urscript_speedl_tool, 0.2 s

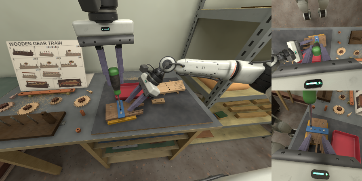R -33 360 305, -62 77 -16, -24 0 97, 48. L -72 180 262, 0 100 0, -97 0 -23, 31. Base. Camera 424, 0 65 76, 100 0 0

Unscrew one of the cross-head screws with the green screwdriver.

speedl(in_tool([-0.028, 0.002, 0.030, 0.00, 0.00, 0.00]), a=5) # right
rq_move(195) # right
speedl(in_tool([0.000, 0.000, 0.000, 0.00, 0.00, 0.00]), a=5) # left
rq_move(255) # left
set_base([0.000, 0.000, 0.00])
